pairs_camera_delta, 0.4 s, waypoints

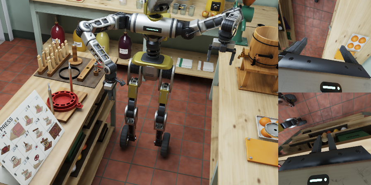R -176 27 1909, -5 80 60, -26 57 -78, 20. L 441 -174 1687, -5 80 60, 97 17 -14, 110. Base. Camera 1273, 5 -80 -60

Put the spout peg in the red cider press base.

R: position x=-148 y=-7 z=-22 rotation rx=-0.2 ry=+3.2 rz=+3.1 grip=-20 | base forward=+0 left=+0 turn_left=+0.0
